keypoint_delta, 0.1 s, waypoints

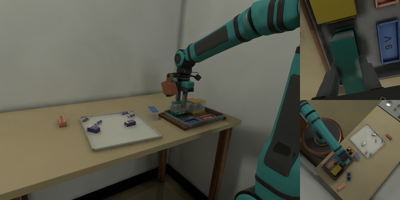R 171 295 926, 1 100 0, 56 0 -83, 32. Camera 367, 2 29 96, 100 -6 0

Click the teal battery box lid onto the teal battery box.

R500501500506499492494499510
